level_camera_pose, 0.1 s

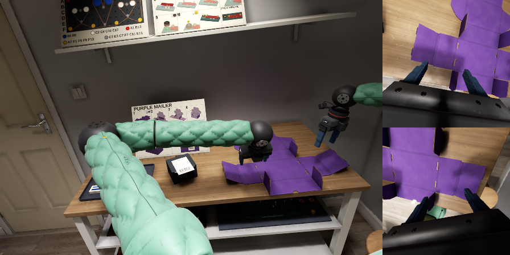R 519 535 788, -18 98 3, 90 16 42, 85. L 194 543 719, 4 88 47, 100 -6 2, 85. Base. Camera 675, -5 45 89, 99 11 0
R630634447482598503590516542085 L548636430504588547600494502085 B500500500

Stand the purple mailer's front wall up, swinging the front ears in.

R625634444479598503579515560085 L556637420500573568600498502085
